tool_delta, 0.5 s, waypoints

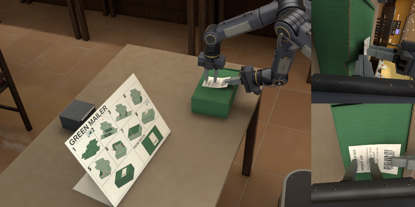R 171 987 1338, -1 100 1, 93 2 -36, 28. L 243 991 1312, -88 34 34, -32 -94 12, 0. Base. Camera 1093, -5 64 77, 100 8 0

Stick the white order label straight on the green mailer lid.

R499500515500500500500 L500500500500501500500 B500500500
